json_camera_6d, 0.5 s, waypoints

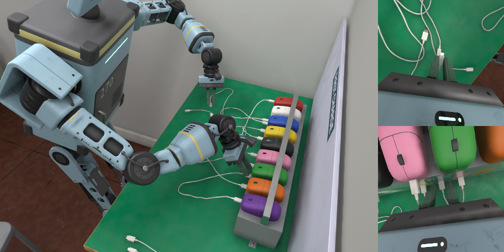R 210 157 1093, 48 77 42, -38 61 -70, 25. L 101 -109 1394, 0 95 32, -100 2 -4, 11. Base. Camera 917, 3 -74 -67
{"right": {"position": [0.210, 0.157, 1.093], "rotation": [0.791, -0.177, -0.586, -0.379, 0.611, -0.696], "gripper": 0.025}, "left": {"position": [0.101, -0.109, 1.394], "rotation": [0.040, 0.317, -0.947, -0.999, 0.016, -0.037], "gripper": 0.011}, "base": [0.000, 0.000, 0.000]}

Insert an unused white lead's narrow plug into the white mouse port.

{"right": {"position": [0.198, 0.117, 1.062], "rotation": [0.857, -0.337, -0.390, -0.075, 0.666, -0.742], "gripper": 0.025}, "left": {"position": [0.165, -0.130, 1.330], "rotation": [0.354, 0.261, -0.898, -0.923, 0.250, -0.291], "gripper": 0.000}, "base": [0.000, 0.000, 0.000]}
